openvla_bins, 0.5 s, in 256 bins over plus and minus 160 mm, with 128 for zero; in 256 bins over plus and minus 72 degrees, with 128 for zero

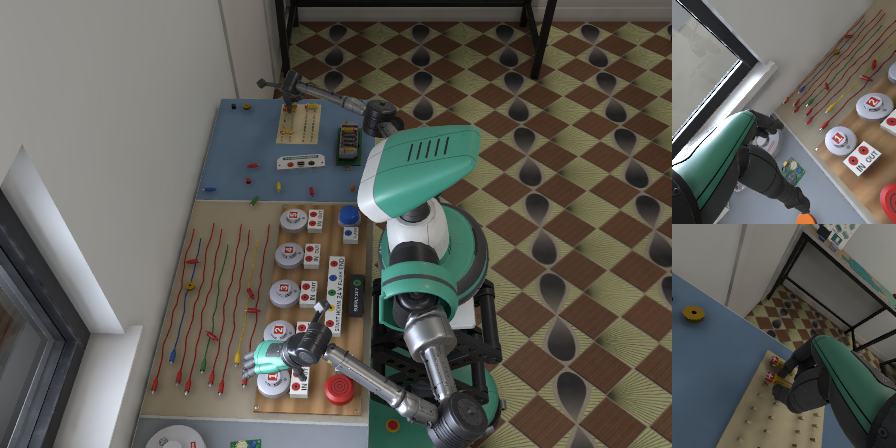R -165 -415 2353, -5 63 77, 4 -77 64, 2, tips 15 34 124, 16 58 125, 7 44 69, -10 40 61, -21 40 55. L -130 322 1457, 3 64 77, 95 22 -22, 96, tips 15 12 123, 21 -106 124, 4 -106 125, -13 -107 122, -28 -104 102. Base. Camera 1563, -4 -64 -77

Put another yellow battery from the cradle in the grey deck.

152 126 80 127 89 88 0 128 128 128 128 128 128 128 128 125 128 129 126 128 129 126 128 128 128 128 128 128 255 128 128 128 128 128 128 128 128 128 128 128 128 128 128 128 128 128 128
